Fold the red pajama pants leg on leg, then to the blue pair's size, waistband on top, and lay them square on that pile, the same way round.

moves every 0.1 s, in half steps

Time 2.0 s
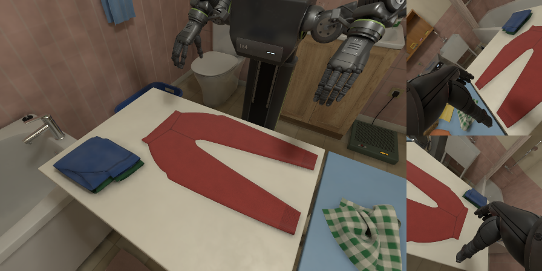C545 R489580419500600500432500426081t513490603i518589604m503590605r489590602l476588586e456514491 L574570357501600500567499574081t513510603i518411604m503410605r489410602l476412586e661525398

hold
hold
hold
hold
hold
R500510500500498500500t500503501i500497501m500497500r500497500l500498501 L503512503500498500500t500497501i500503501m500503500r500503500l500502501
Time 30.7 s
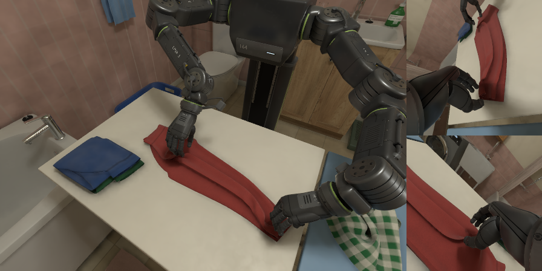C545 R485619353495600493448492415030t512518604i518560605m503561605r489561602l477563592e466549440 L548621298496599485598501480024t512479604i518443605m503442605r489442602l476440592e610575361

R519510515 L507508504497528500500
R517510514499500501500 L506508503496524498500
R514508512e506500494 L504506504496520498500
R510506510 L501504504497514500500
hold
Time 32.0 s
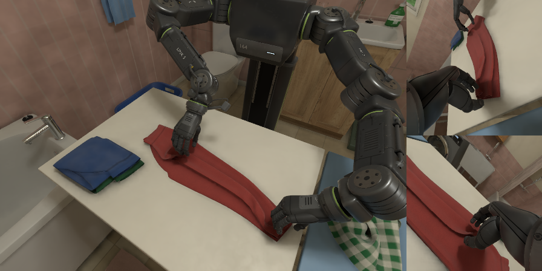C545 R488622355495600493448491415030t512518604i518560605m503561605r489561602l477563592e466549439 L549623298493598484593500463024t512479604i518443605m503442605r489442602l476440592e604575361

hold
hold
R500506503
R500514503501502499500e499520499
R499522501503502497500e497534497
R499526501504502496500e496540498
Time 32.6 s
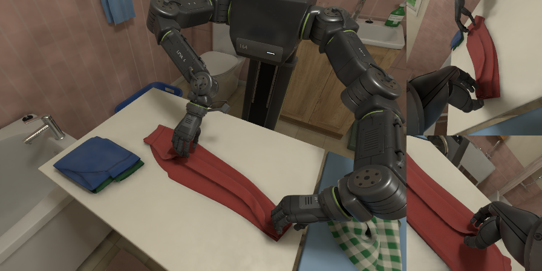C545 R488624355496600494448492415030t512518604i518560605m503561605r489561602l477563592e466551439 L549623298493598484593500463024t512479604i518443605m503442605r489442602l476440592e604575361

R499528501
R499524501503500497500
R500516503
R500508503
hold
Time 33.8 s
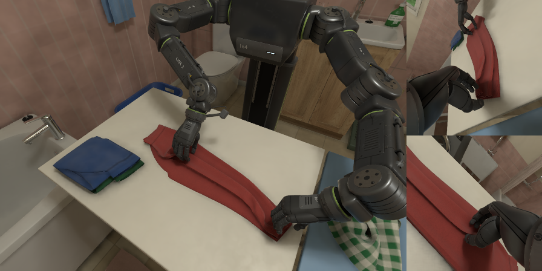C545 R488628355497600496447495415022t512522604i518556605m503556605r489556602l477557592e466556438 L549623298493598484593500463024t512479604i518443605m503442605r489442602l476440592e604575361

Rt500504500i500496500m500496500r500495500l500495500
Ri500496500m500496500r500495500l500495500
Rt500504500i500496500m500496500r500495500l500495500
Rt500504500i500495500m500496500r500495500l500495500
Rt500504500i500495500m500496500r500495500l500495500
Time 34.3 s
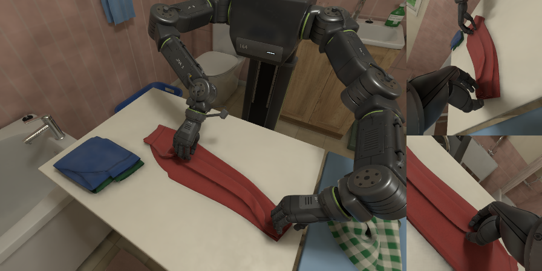C545 R488628355497600496447495415010t512527604i518550605m503550605r489548602l476549592e466556438 L549623298493598484593500463024t512479604i518443605m503442605r489442602l476440592e604575361

Rt500504500i500495500m500495500r500495500l500495500
Rt500504500i500495500m500495500r500495500l501495500
Rt500504500i500495500m500495500r500495500l501495500
Rt500504500i500495499m500495500r500495500l501495500
Rt500504500i500494499m500495500r500496500l500496500
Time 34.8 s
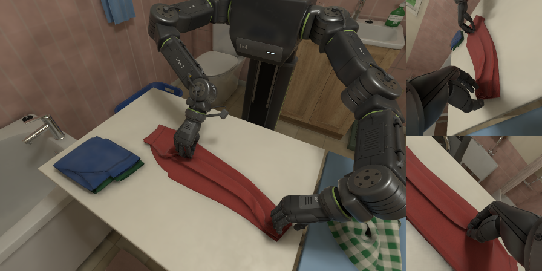C545 R488628355497600496447495415000t513533604i518543605m503544605r489541602l477542592e466556438 L549623298493598484593500463024t512479604i518443605m503442605r489442602l476440592e604575361

Rt500505500m500495500
Rt500505500m500496500
Rt500507500
Rt501512496i499495498m501497498
Rt504528486i498485493m501492495
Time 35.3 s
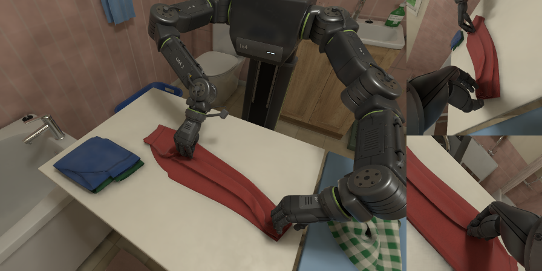C545 R488628355497600496447495415000t512536605i518542605m503539606r489539602l477540592e466556438 L549623298493598484593500463024t512479604i518443605m503442605r489442602l476440592e604575361

R500494500t507543472i496476486m502487492
R497488497501500499500t508544468i496473483m501486491
R493480493503500497500i496472483
R490474490504498496500t508539471
R488474484504498496500t508537471i495475484m502487492
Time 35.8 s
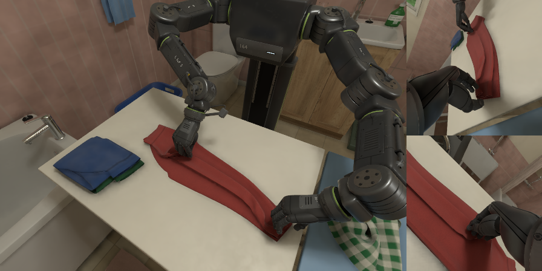C545 R487626354498600497447496415000t512546602i518540605m503538605r489539602l477540592e466555438 L549623298493598484593500463024t512479604i518443605m503442605r489442602l476440592e604575361

R482476478506500494500
R477480473509500495500
R472484468510500493500t502487504i499503501m500508503r500504500l500504500
R470490465510500493500t502483506
R471496464509500495500t501484506m499509503r500503500
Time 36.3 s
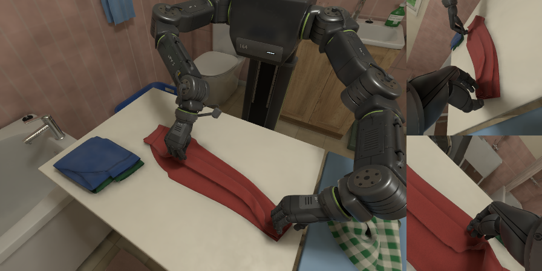C545 R483622348502600503448504415000t511551599i518541605m504534602r489541602l477542592e469556436 L549623298493598484593500463024t512479604i518443605m503442605r489442602l476440592e604575361

R470504465509500495500t501496503i500495497m499506502
R472510468507500496500t501496504i500496497
R474518473507500496500t501494504i501497497
R479520476506500494500t499484505i501504499m498508503
R482522481504500496500t499484505
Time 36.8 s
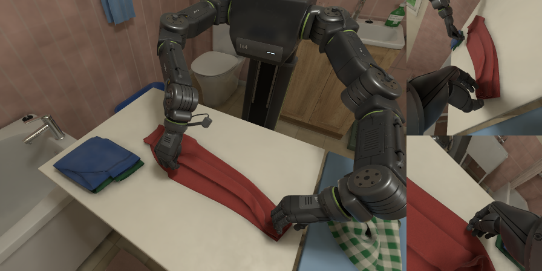C545 R478625341506599509448511415000t512552600i520539602m504536602r489542602l477544592e476562431 L549623298493598484593500463024t512479604i518443605m503442605r489442602l476440592e604575361

R486520486503500497500
R490516493501500499500t498489504i501502500m499505502
R494510497t498491504i501501501
Rt498491503
R498500504500500500500t498490504i501501501
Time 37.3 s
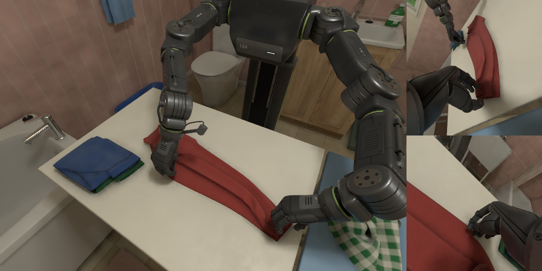C545 R476628339508599511449514415000t512549601i520540602m503538602r489542602l477544592e480566429 L549623298493598484593500463024t512479605i518443605m503442605r489442602l476440592e604575361

Rt497489504i501502501
hold
Ri501502501
hold
Rt497489503
R500496506
hold
Rt497490503m500504502
Rt497492502i501501500
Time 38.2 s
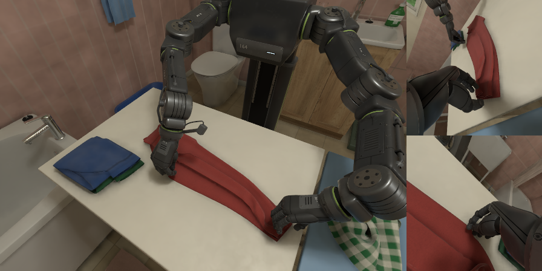C545 R476628339508599511448514415000t513548601i520540602m503538602r489542602l477544592e480565429 L549623298493598484593500463024t512479604i518443605m503442605r489442602l476440592e604575361

R501498504
Rt496492503
Ri502500501
R503492506499500501500t495487505i502503501m499509503r500505501l499505501
R505486509497502503500t495476506i502515503m499516503r500513501l499511501
R507480510496502504500t495473505i502522502m499523503r500518501l500518500e490480504
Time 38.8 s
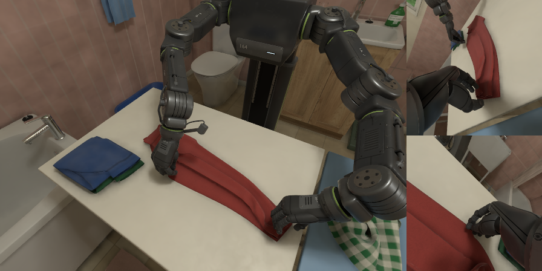C545 R476627339508599511448513415000t513546602i522540602m503539602r489544603l476546592e479565429 L549623298493598484593500463024t512479604i518443605m503442605r489442602l476440592e604575361

R510478513496502504500t496477503i501520501m499519502r501513500e487474510
R512480516494500506500t499485500i499511500m500512500r500509499l501508499
R514484520493500504500t501492499i498504500r500504499l501505499
R516488523493500504500t502495499m501502500
R519492526493500504500t502498499i498500501
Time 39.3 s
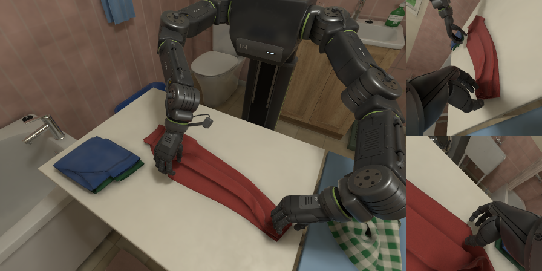C545 R478624342504600507447508415032t509517606i522562604m503563604r489562602l477563592e475559432 L549623298493598484593500463024t512479604i518443605m503442605r489442602l476440592e604575361

R523494530491500505500t502499499i498500500
R526496536491500505500i497500500
R526498539490500504500i498500500
R529496539490500504500t501500500m500499501
R526498539491500505500e484482515
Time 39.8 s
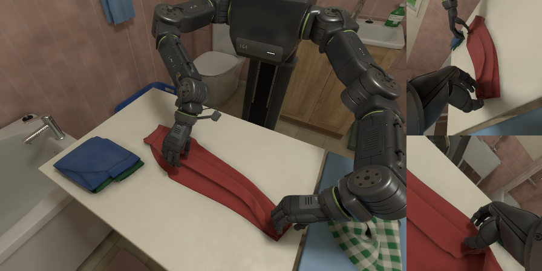C545 R483623347500600501447501415033t511517605i519562605m503563604r489562602l477564591e469555436 L549623298493598484593500463024t512479604i518443605m503442605r489442602l476440592e604575361

R527498537491500505500
R523502536491500505500t501500499i499499500
R523508533493500504500
R519514529493500504500
R514520523
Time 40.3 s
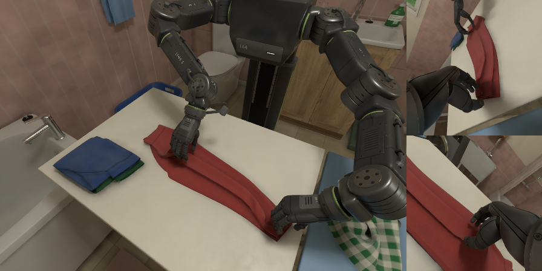C545 R488624354496600494447493415032t512517604i518561605m503562605r489562602l477564591e467553438 L549623298493598484593500463024t512479604i518443605m503442605r489442602l476440592e604575361

R508522514
R504524510
R501522507
R501518504
R500512503
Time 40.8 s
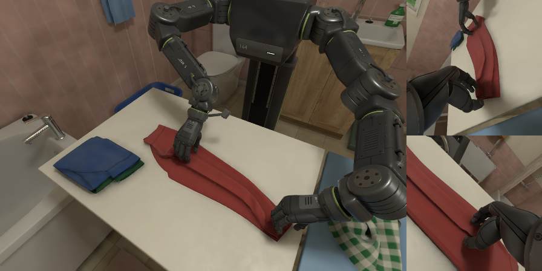C545 R489629356496600493447492415032t512517604i518561605m503562605r489562602l477564591e466556438 L549623298493598484593500463024t512479604i518443605m503442605r489442602l476440592e604575361

hold
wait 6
R499500501
hold
hold
hold
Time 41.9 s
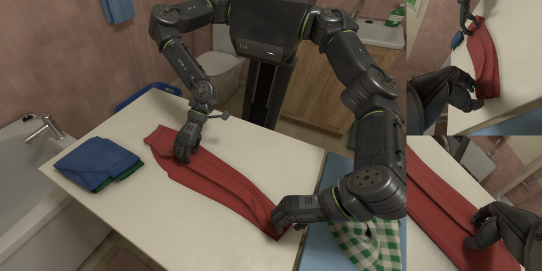C545 R489630355496600493447492415032t512517604i518561605m503562605r489562602l477564591e467557438 L549623298493598484593500463024t512479604i518443605m503442605r489442602l476440592e604575361

R499500501499498501500t500502500i500499500m500497500r500497500l500497500
R499502501t500504500i500497500m500495500r500495500l500495500
R497502500m500495500r500495500l500495500
R499500499t500504501i500497501m500495500r500495500l500495500
R497498497i500497501m500495500r500495500l500495500
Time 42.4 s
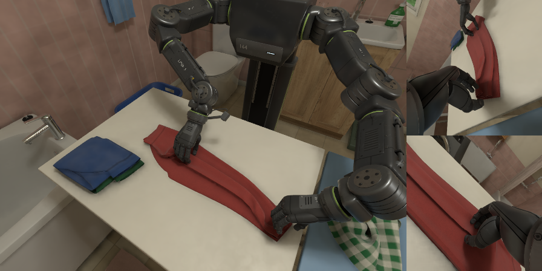C545 R489630355495600493448491415024t513521605i518558605m503556605r489556602l477558592e467557438 L549623298493598484593500463024t512479604i518443605m503442605r489442602l476440592e604575361

R497498497t500504500i500496500m500495500r500495500l500495500
Rt500506500i500494500m500495500r500494500l500495500
R496500498t500506500i500494500m500495500r500494500l500495500
R496498498t500505500i500495500m500495500r500494500l500495500
R496498498t500506500i500494500m500495500r500494500l500495500e506498494
